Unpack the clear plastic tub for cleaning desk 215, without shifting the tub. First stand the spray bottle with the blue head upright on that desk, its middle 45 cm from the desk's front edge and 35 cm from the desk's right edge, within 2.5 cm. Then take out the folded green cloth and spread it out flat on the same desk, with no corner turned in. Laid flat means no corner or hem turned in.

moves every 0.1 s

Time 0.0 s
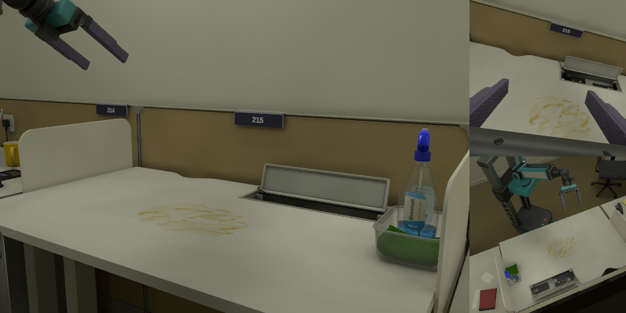C511 R422497518551557564582489444128e387466449

hold
R504501501501502502500
R510503503502504504497
R518505506503507508500
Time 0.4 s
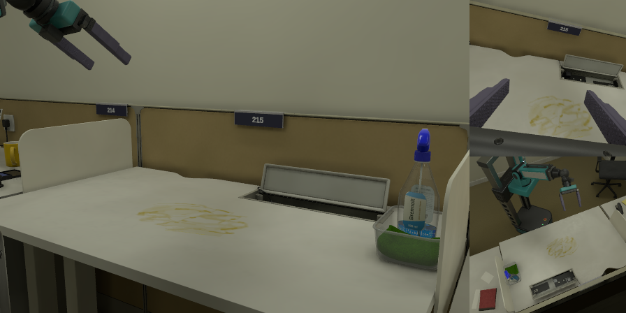C511 R425498518552558563580493441125e388466450

R525507507504510511500
R530508507504512512500
R531509507505512512495
R532508507505512513500
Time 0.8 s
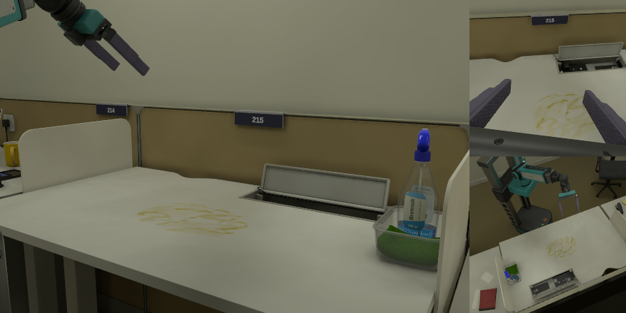C511 R438502521551563559568512428120e398465456

R532508506505513513500
R532508505505513512500
R532508504505513512496
R533507504506513512500
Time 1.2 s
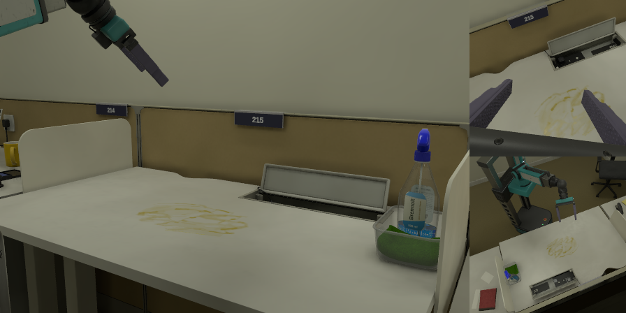C511 R452505524549568554549529418116e411465462

R534507503506513511500
R534507502506513511500
R533507502506514511496
R534507501506514511500
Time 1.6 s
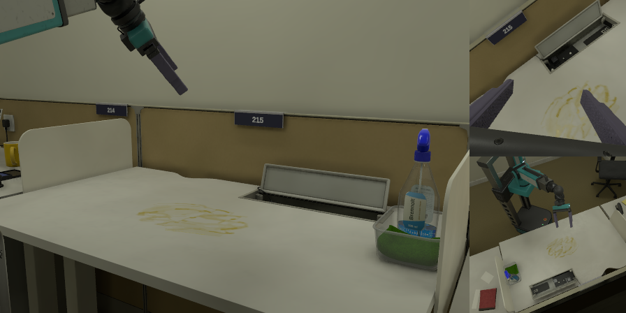C511 R466508525548572551526543414112e424465466

R534507500505513511500
R535506499506513511500
R535506499506514511496
R535506498506514511500
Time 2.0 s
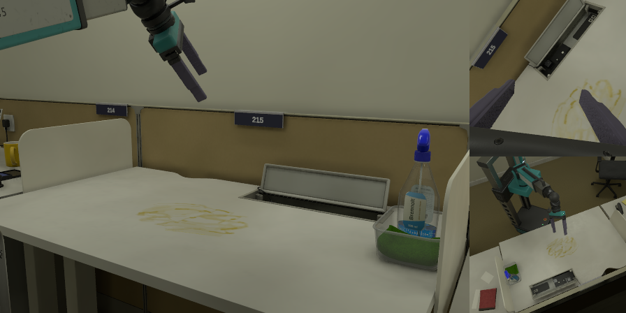C511 R481511524545575548500553415108e438465468

R535506497506514511500
R535506496506514510500
R535506495506514510495
R535506495506514510500
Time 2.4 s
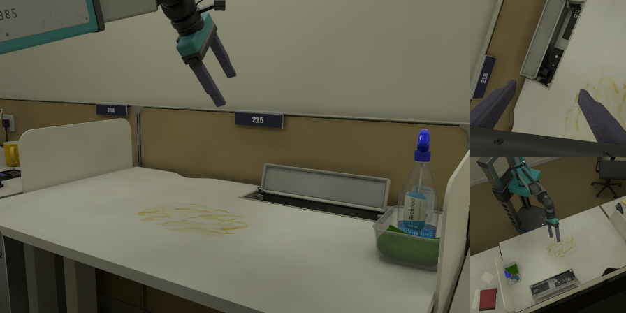C511 R496514522543578545474559423103e453465469

R536506494506514510500
R536505493506514510500
R536505492507514510496
R536505491507514510500
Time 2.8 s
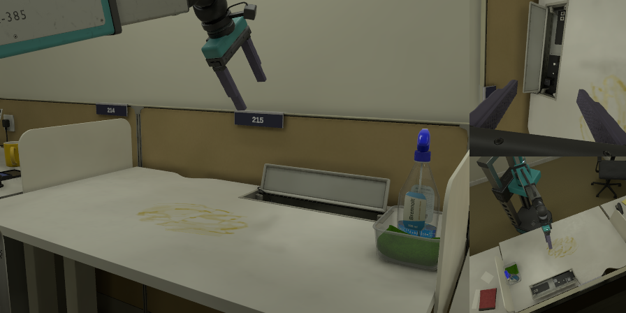C511 R512517519540580545450560437099e468466468

R536505490506514510500
R536505490506514510500
R537505489507514510496
R537504488507515509500
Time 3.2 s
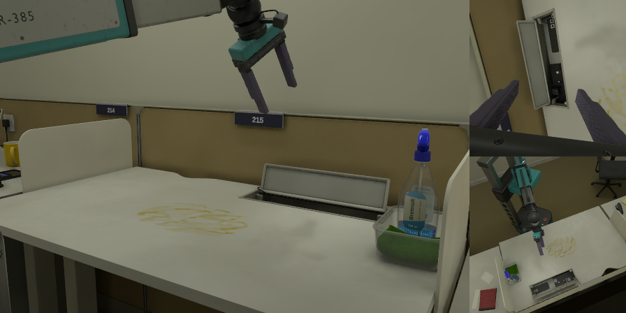C511 R528519514537582544430556456095e484467465

R537504487506515509500
R536504486506514509500
R536504485507514509496
R536504484507515510500
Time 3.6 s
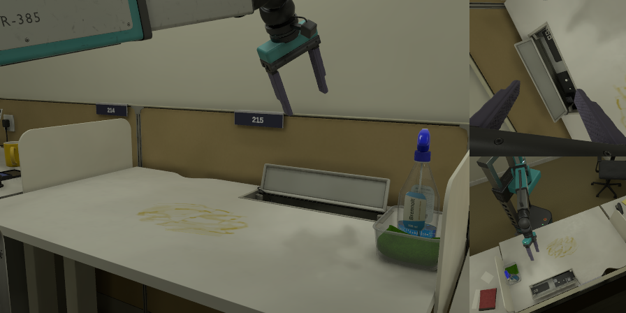C511 R543520508535582545415548478091e500468460

R537504484507515510500
R537504483507514509500
R537503481507514509496
R536503480507514509500
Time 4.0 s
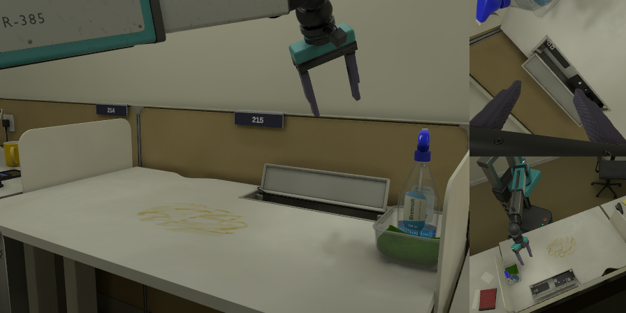C511 R559522500533582546407536502087e515469453

R536504480506515509500
R536504479506515509500
R536503478507514509496
R536502476508514509500
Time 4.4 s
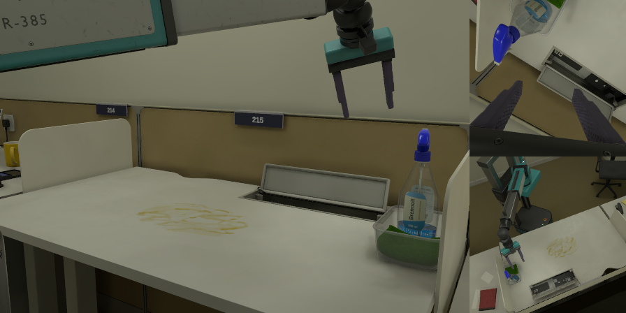C511 R575524491531582548406522525083e530470445

R536502475507515509500
R535502475507515509500
R535502474507514508497
R530502477506512507500
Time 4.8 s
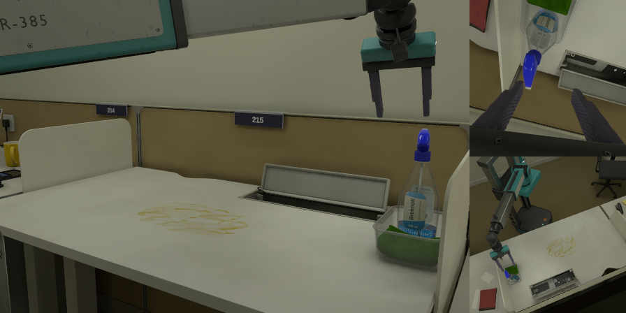C511 R590524480531581550411506546080e545472434

R523502482505509506500
R513501489503506504500
R505500495
hold
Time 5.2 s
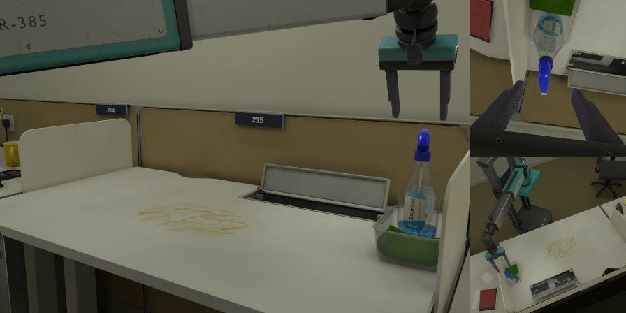C511 R595525476531580551415499552080e551472429

hold
R500502501500500500497
R502511502499500500500
R505522503497499501500
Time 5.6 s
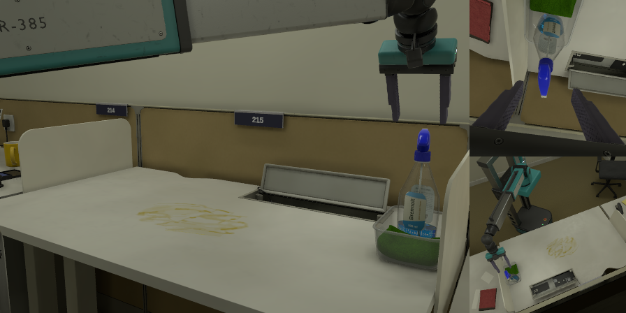C511 R595528476531581550415500552080e551474430

R508533505495499503500
R510540507494499504500
R510538510495499503485
R509531511498500501479
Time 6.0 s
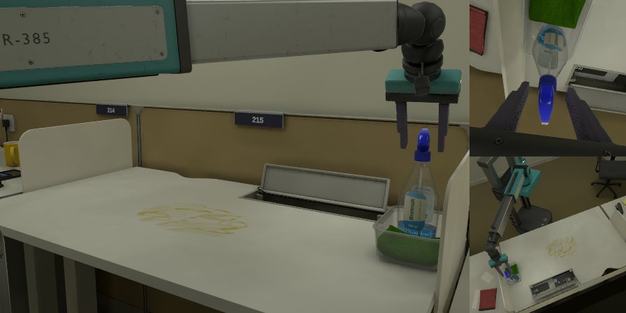C511 R599544480526586544414500551056e559484436

R507524511
R505519510
R503511506
hold
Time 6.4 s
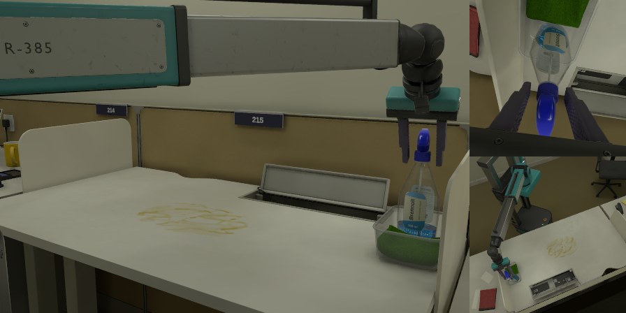C511 R601550483526586544414500551056e561492440

hold
R500500500500500500460
R500500500500500500460
R500500500500500500460
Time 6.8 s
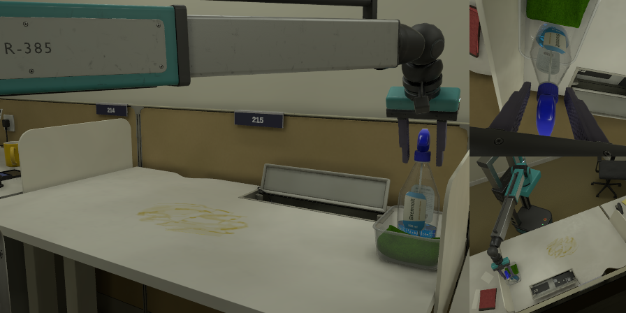C511 R601550483526586544414500551056e561492440

hold
hold
R500500500500500500460
hold
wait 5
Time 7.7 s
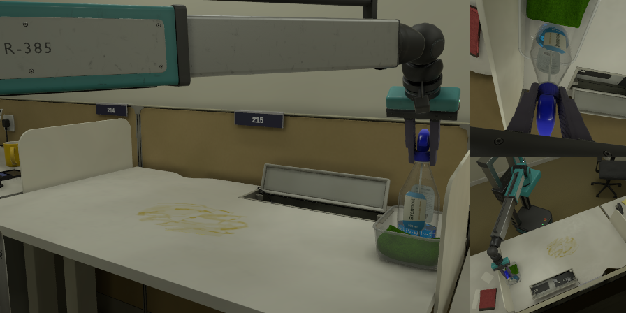C511 R601550483526586545414500551031e561492440

R500490500
R500478500
R500462500
R499453501
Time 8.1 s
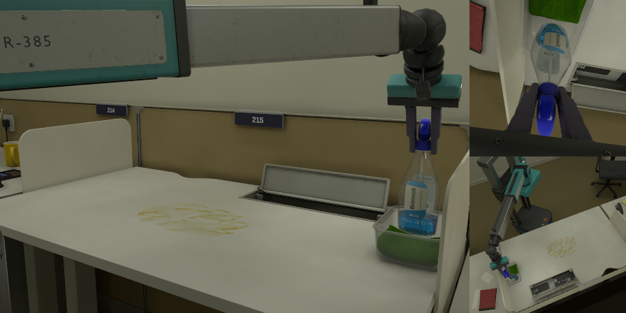C511 R601542483526586544414500551031e561484440

R493452505
R484459511
R472476520500502500500
R463492526500503500500
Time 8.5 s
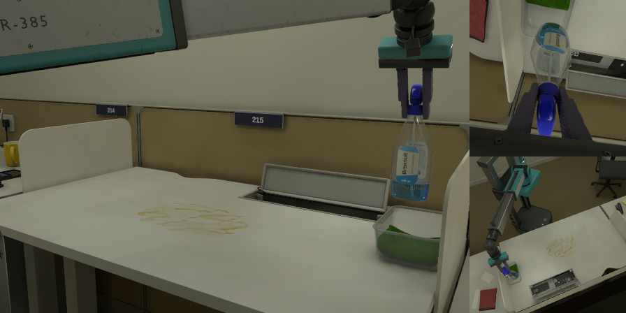C511 R595525487527586544415500552031e555469444

R458500530500503500500
R457500530500503500500
R457500530500503500500
R457500530500503500500
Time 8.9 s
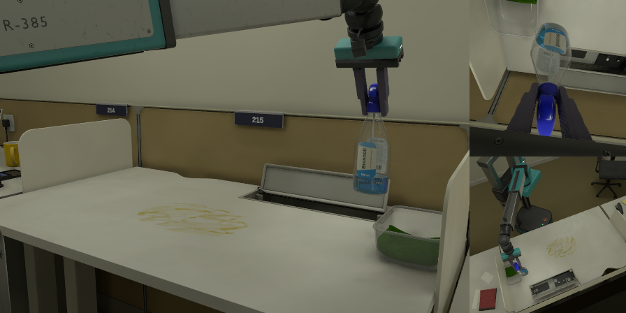C511 R577526500529586542417500556031e537470456

R458500530501502500500
R457500529501502500500
R457502529500503501500
R458505529500503501500
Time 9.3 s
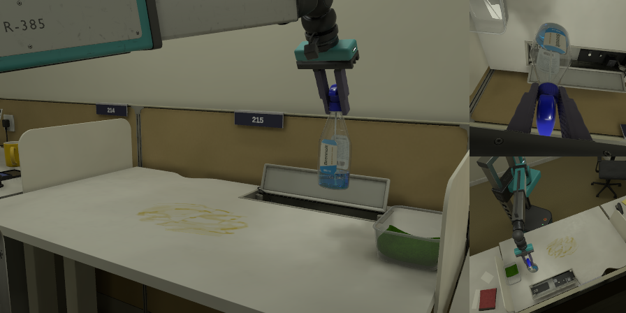C511 R558526513531586541420500560031e519470467

R462515527500503500500
R468526522
R480538514
R492544506
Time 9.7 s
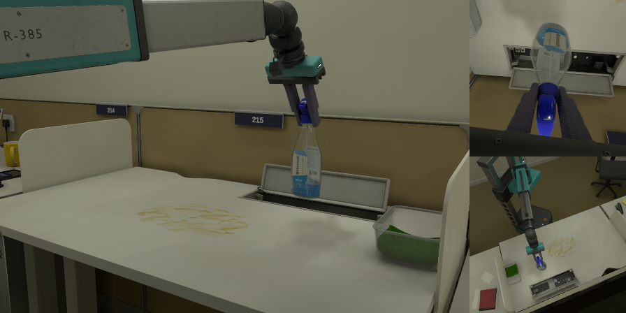C511 R545537522532586540422500562031e506480475

R497538501
R499526500
R500512500
hold
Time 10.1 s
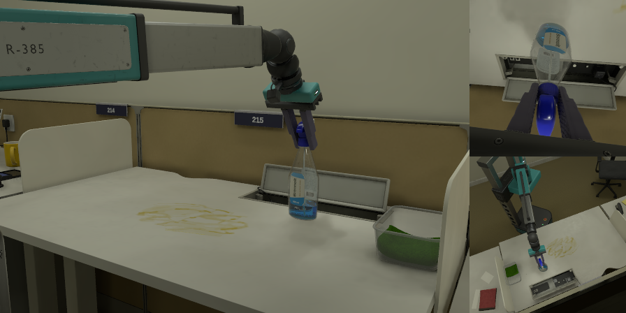C511 R545549523532586541422500562031e506491476

hold
hold
R500499499500501500500
hold
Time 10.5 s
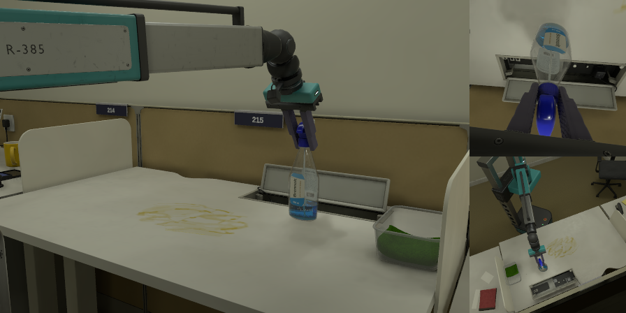C511 R545549523532586540422500562031e506491476

R499501500
R499504500
R500505500
R500504500500500500527
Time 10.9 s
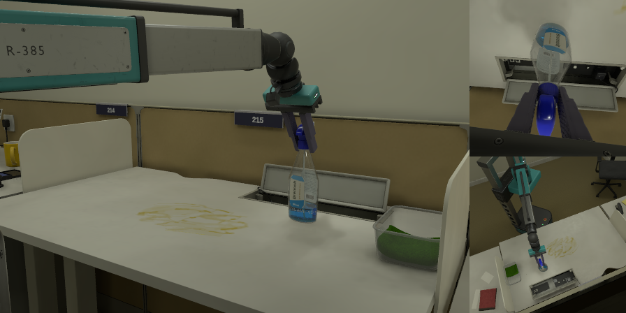C511 R545551523532586540422500563031e505492476

R500502500
hold
hold
hold
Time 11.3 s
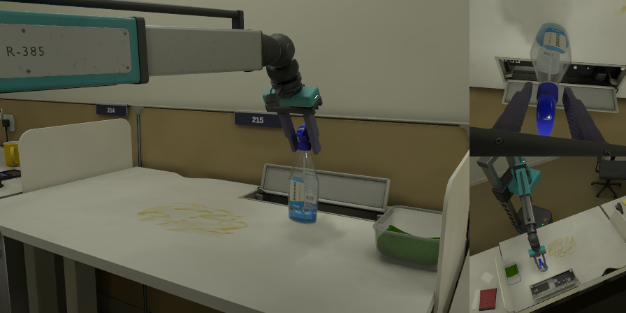C511 R545551523532586540422500563051e506493476

hold
hold
hold
R497490496
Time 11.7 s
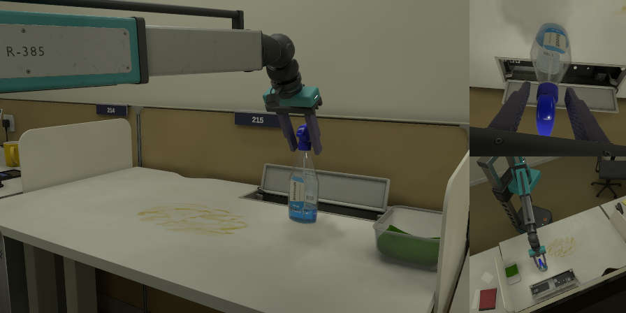C511 R545551523532586540422500563058e506493476

R492479490
R487466484
R486459479
R495461471
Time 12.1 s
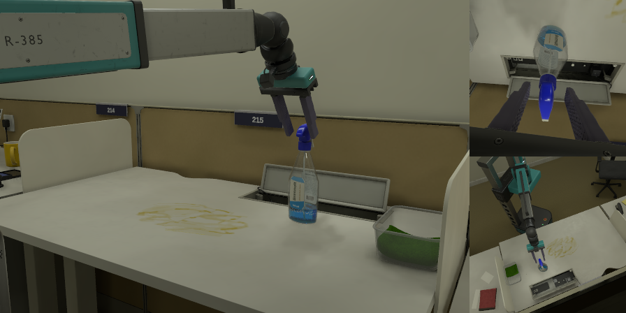C511 R540538516532586540422500563058e501481470

R507470464
R522485460499501501500
R532497459498502501500
R537505459
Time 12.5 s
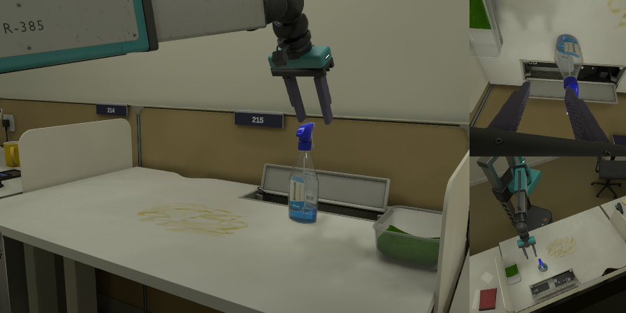C511 R548530500532586539423500564058e507474456

R537509459499502501500
R536515459
R534521462499501501496
R532528465499501500500
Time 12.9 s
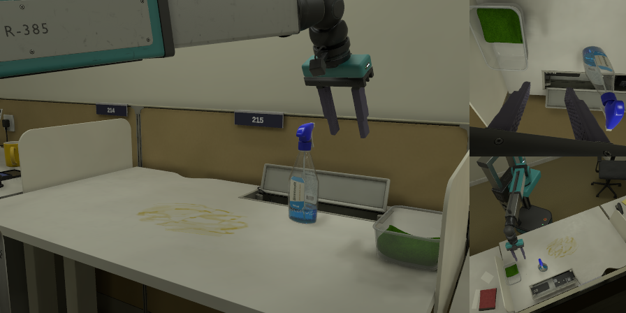C511 R563537482531587538424499565058e521479442

R529533467499501500493
R527538469499501500500
R525540471499501500490
R524541473499502500500
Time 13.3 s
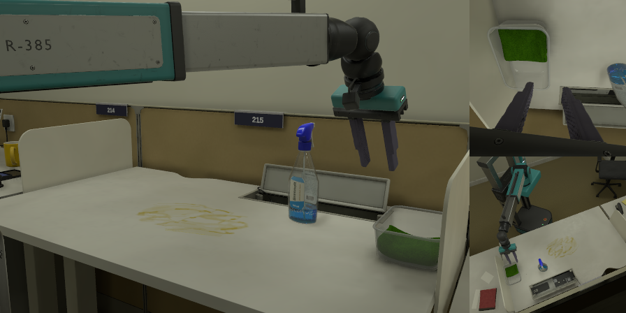C511 R575552469532588536425500566048e531492431

R523540474
R519532479
R513522485
R506511493
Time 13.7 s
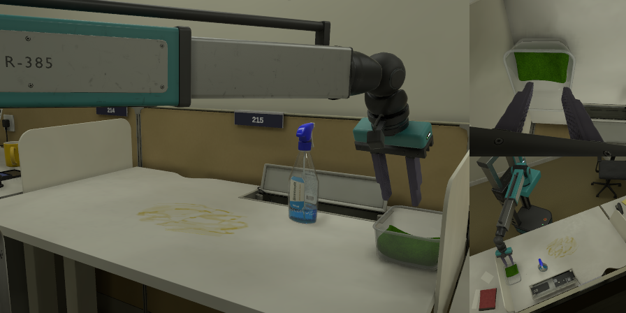C511 R583566460532588536426500567048e538504424

R502503497
hold
hold
R503506503
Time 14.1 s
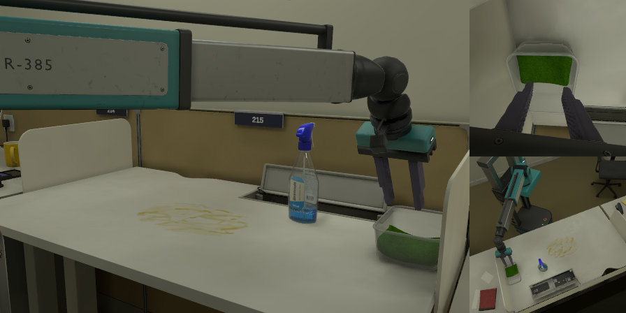C511 R584567459532588535426500567048e539505423

R506515507
R511525512
R514531515
R513532514500500501500
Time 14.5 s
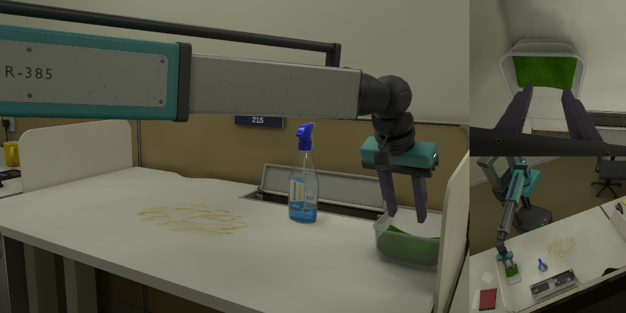C511 R587575463532588535426500567048e543513427

R511529512
R508523509
R505517506
R503514503
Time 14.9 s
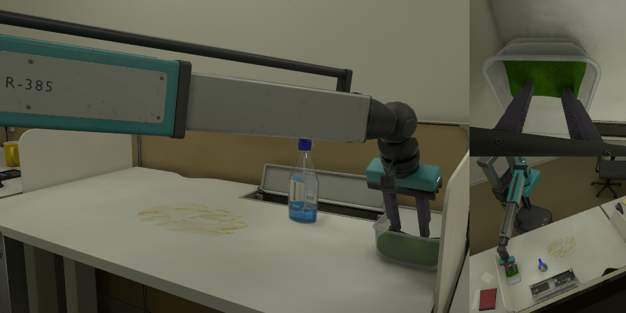C511 R592587467531588535426499567048e548522431

R501513502
R501508501500500500497
R501502501500500500508
hold
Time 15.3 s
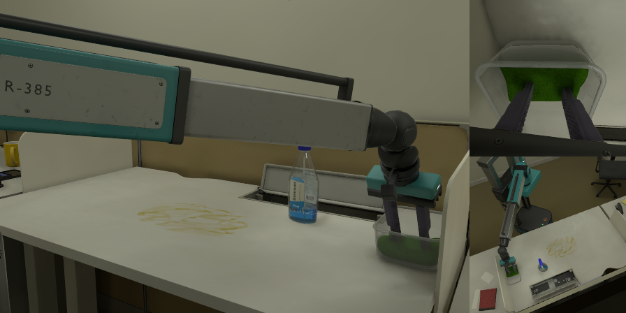C511 R592590468531588535426499567048e549525431

hold
R500501500
hold
R500501500499500499490
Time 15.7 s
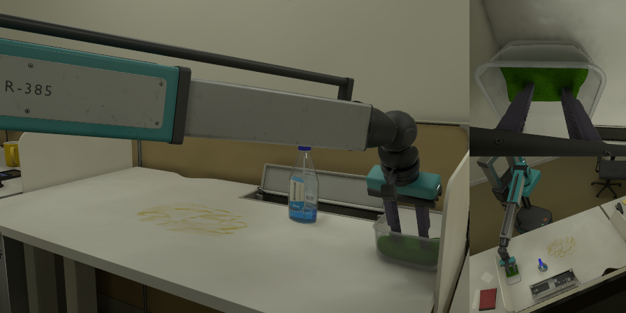C511 R592590468531588535426499567046e548525431

hold
R500501501500500500500
hold
R501501500500500500505
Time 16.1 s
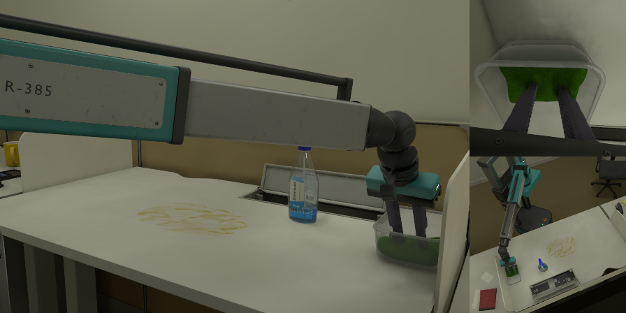C511 R592590468532588535426500567037e548525432

hold
hold
R500501500
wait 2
R500502500
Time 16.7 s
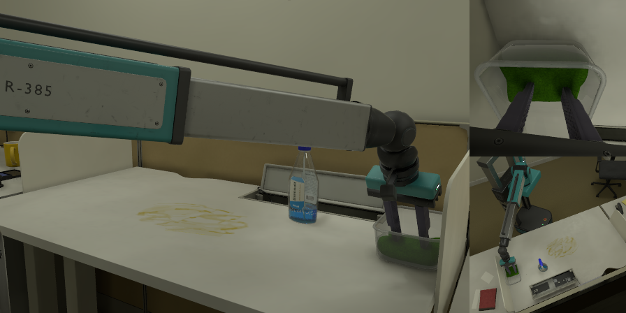C511 R592590468532588535426500567046e548525432

R500503500500500500490
R500502500500500500490
R500502500499500500490
hold
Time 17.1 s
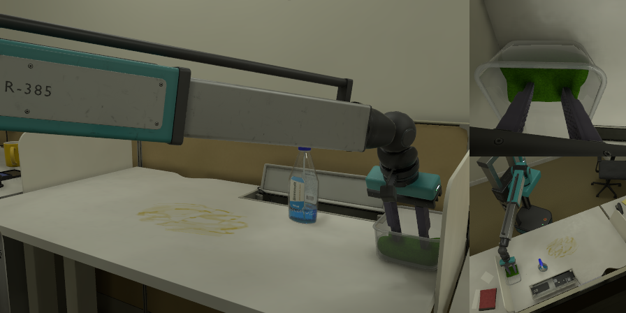C511 R592591468532588535426500567046e548526432

hold
R500502500500500501490
R500502500500500501490
R500501500500500500490
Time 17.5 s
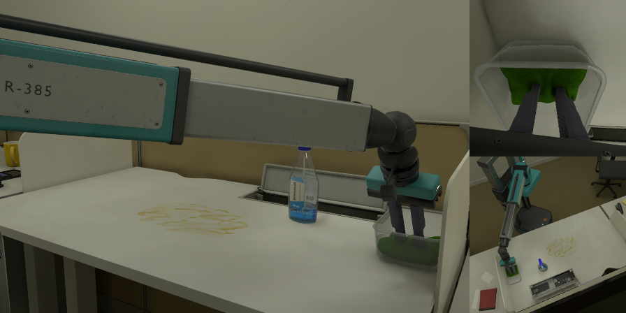C511 R592591468531588535426499567027e548526432

R500501500500500500490
R500502500499500500490
hold
R500501500500500500490
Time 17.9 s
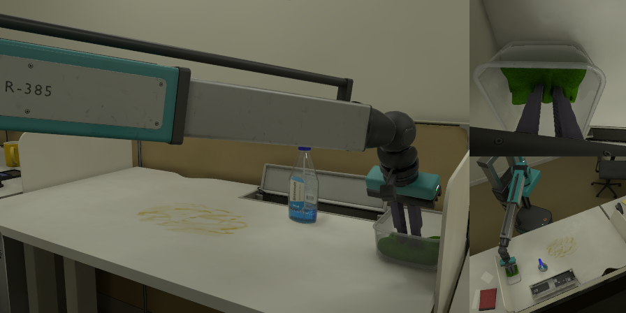C511 R592591468531588535426500567017e548526432

R501501500500500500491
R501502500500500500491
R500502500500500500491
hold
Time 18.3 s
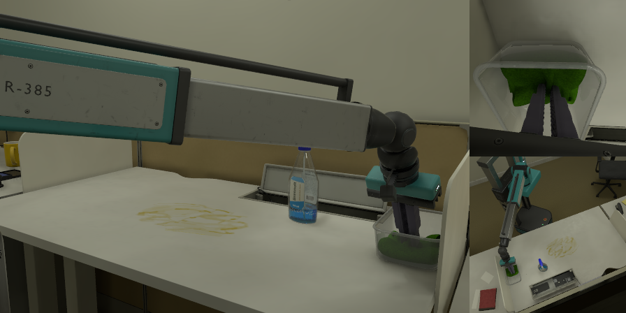C511 R592591468531588535426500567010e548526432

R500501500499500500495
R500501500499500500495
R501502500500500500495
hold
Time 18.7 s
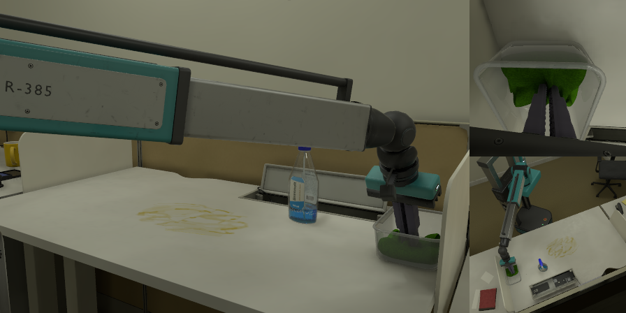C511 R592591468532588535426500567006e548526432

R500500500
R500491500
R500479500
R500465500
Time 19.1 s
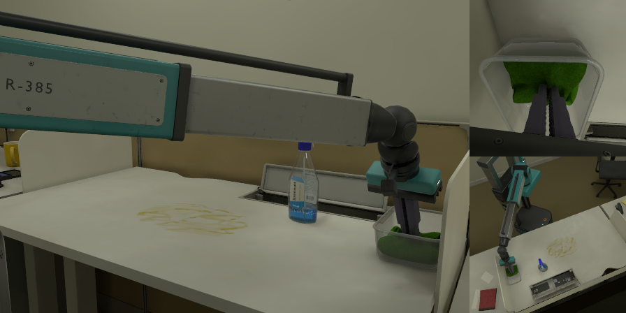C511 R592587468531588535426500567005e548522432

R500455500
R500449501
R500449501
R500450500
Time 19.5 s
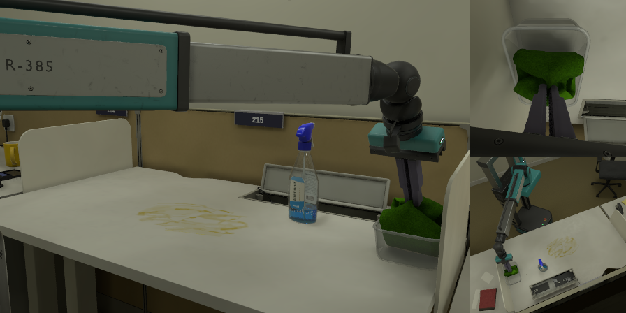C511 R592566468532588535426500567005e548504432

R500450500
R500450500
R500450500
R500450500
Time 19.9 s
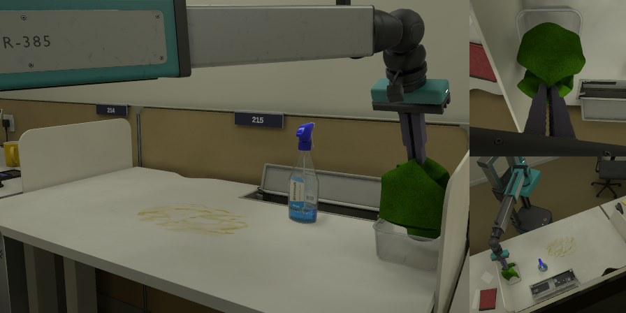C511 R592545468531588535426500567005e548485432

R500451500
R500459500
R500470500
R501483501
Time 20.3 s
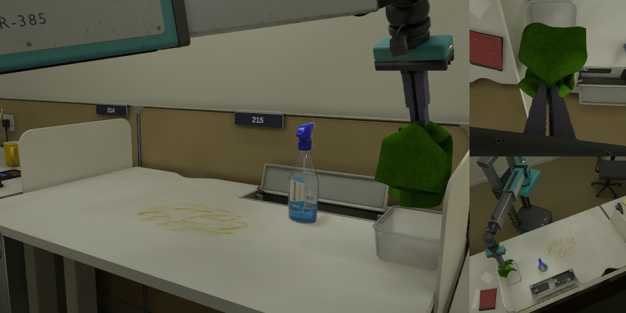C511 R592527468531588535426500567005e548470432

hold
hold
hold
hold
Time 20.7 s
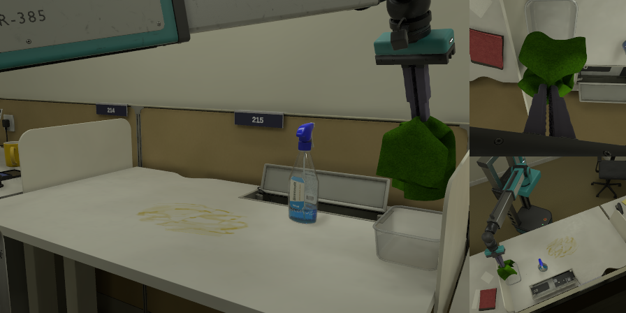C511 R592526468531588535426500567005e548468432

hold
hold
hold
hold
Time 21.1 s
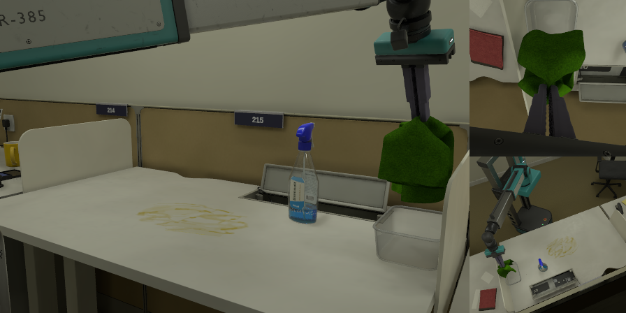C511 R592526468531588535426500567005e548468432

hold
hold
hold
hold
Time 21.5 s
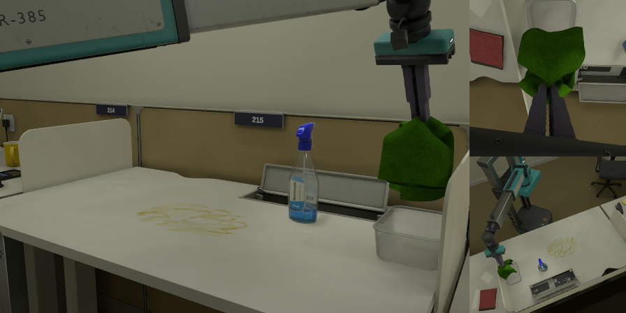C511 R592526468531588535426500567005e548468432

hold
hold
hold
hold
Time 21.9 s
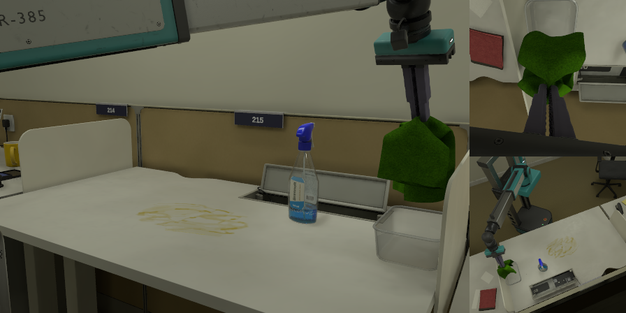C511 R592526468531588535426500567005e548468432

hold
R489500502501503501500
R476501504501507502500
R462502507502510504500
